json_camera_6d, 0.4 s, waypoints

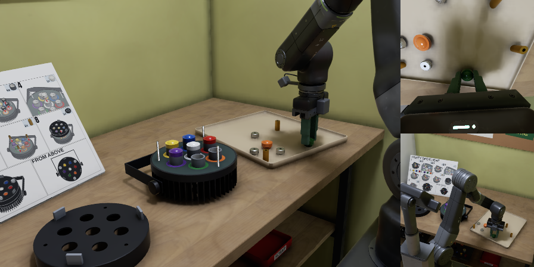R 294 12 1052, 4 94 34, 67 -28 69, 28. Base. Camera 414, -4 -94 -34
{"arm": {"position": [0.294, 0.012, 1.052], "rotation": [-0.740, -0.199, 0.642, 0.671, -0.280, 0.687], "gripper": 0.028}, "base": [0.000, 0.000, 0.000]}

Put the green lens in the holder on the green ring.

{"arm": {"position": [0.284, -0.027, 1.031], "rotation": [-0.740, -0.201, 0.642, 0.671, -0.281, 0.686], "gripper": 0.000}, "base": [0.000, 0.000, 0.000]}
